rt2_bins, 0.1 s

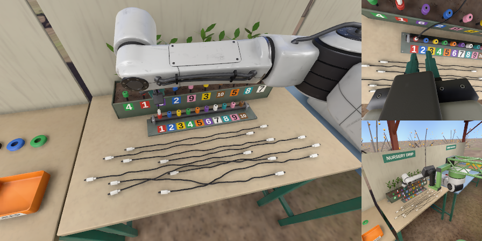R 916 174 210, 38 -11 -92, 27 -94 22, 19. Base. Head -12 50. Camera 518 179 536, 63 -13 -77, -21 -98 0

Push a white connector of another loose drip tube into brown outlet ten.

0 116 117 126 120 137 136 203 128 128 128 128 128
